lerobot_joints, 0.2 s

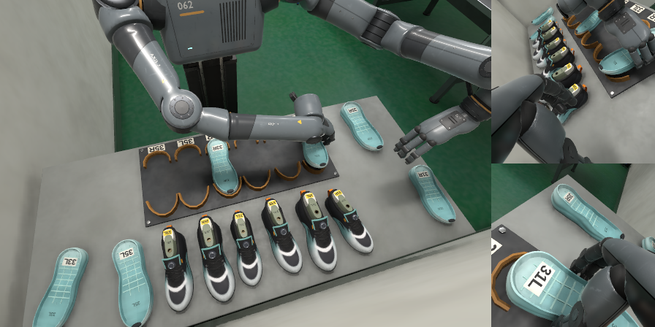R joints 64 -2 -79 65 -108 51 167, 328 278 61, -5 -13 -99, 0 99 -13, 56, tips 17 5 124, 26 78 125, 6 77 124, -15 79 121. L joints 27 62 -2 82 91 -105 -74, 529 456 235, 0 14 -99, -8 99 14, 83, tips 17 3 123, 28 -97 125, 6 -96 124, -17 -97 121. Torso joints 739. Base. Camera 755 -109 796, -47 15 -87, 29 96 1
{"right_j1.pos": 64.4, "right_j2.pos": -1.6, "right_j3.pos": -79.0, "right_j4.pos": 65.3, "right_j5.pos": -108.2, "right_j6.pos": 50.9, "right_j7.pos": 167.2, "right_grip.pos": 58, "right_thumb_x.pos": 16.8, "right_thumb_y.pos": 5.5, "right_thumb_z.pos": 123.8, "right_index_x.pos": 26.4, "right_index_y.pos": 78.2, "right_index_z.pos": 124.6, "right_middle_x.pos": 5.6, "right_middle_y.pos": 77.4, "right_middle_z.pos": 124.3, "right_ring_x.pos": -15.5, "right_ring_y.pos": 79.4, "right_ring_z.pos": 120.8, "left_j1.pos": 27.3, "left_j2.pos": 61.7, "left_j3.pos": -1.6, "left_j4.pos": 82.4, "left_j5.pos": 91.0, "left_j6.pos": -104.8, "left_j7.pos": -74.1, "left_grip.pos": 86, "left_thumb_x.pos": 17.2, "left_thumb_y.pos": 2.6, "left_thumb_z.pos": 123.2, "left_index_x.pos": 28.1, "left_index_y.pos": -96.6, "left_index_z.pos": 124.8, "left_middle_x.pos": 5.6, "left_middle_y.pos": -96.5, "left_middle_z.pos": 124.5, "left_ring_x.pos": -17.1, "left_ring_y.pos": -96.9, "left_ring_z.pos": 121.0, "t1.pos": 738.6, "forward.pos": 0.0, "left.pos": 0.0, "turn_left.pos": 0.0}

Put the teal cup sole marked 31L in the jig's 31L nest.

{"right_j1.pos": 65.1, "right_j2.pos": -2.2, "right_j3.pos": -82.3, "right_j4.pos": 63.5, "right_j5.pos": -105.1, "right_j6.pos": 47.2, "right_j7.pos": 165.0, "right_grip.pos": 43, "right_thumb_x.pos": 19.8, "right_thumb_y.pos": 48.4, "right_thumb_z.pos": 114.9, "right_index_x.pos": 24.4, "right_index_y.pos": 51.5, "right_index_z.pos": 117.7, "right_middle_x.pos": 5.6, "right_middle_y.pos": 64.9, "right_middle_z.pos": 120.8, "right_ring_x.pos": -15.5, "right_ring_y.pos": 73.7, "right_ring_z.pos": 120.1, "left_j1.pos": 27.4, "left_j2.pos": 61.7, "left_j3.pos": -1.5, "left_j4.pos": 82.4, "left_j5.pos": 91.1, "left_j6.pos": -104.9, "left_j7.pos": -74.1, "left_grip.pos": 86, "left_thumb_x.pos": 17.0, "left_thumb_y.pos": 2.6, "left_thumb_z.pos": 123.1, "left_index_x.pos": 28.2, "left_index_y.pos": -96.7, "left_index_z.pos": 124.8, "left_middle_x.pos": 5.6, "left_middle_y.pos": -96.3, "left_middle_z.pos": 124.5, "left_ring_x.pos": -17.3, "left_ring_y.pos": -96.7, "left_ring_z.pos": 121.0, "t1.pos": 737.9, "forward.pos": 0.0, "left.pos": 0.0, "turn_left.pos": 0.0}
